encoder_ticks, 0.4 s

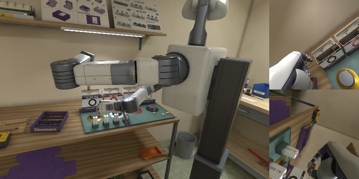R joints 58 -1 -103 95 -18 -81 19, 501 154 145, 88 -30 -37, 33 94 1, 5, tips 15 32 124, 16 58 125, 7 45 63, -10 43 56, -22 42 51. L joints 81 40 -81 90 67 -60 28, 653 144 252, 0 0 -100, -91 43 0, 72, tips 15 12 123, 15 -105 124, 6 -43 75, -10 -40 66, -21 -39 60. Torso joints 789. Camera -190 697 564, 60 -74 -31, -76 -64 7
2703,2036,873,3134,1843,1127,2265,5,15,32,124,16,58,125,7,45,63,-10,43,56,-22,42,51,2971,2506,1128,3072,2807,1368,2364,72,15,12,123,15,-105,124,6,-43,75,-10,-40,66,-21,-39,60,789

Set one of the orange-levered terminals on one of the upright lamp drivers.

2617,1978,884,2957,1676,1171,2237,0,16,45,120,18,46,120,7,45,63,-11,43,56,-22,42,52,2970,2507,1128,3072,2806,1370,2365,72,15,12,123,15,-106,124,6,-44,75,-10,-40,67,-21,-40,60,790
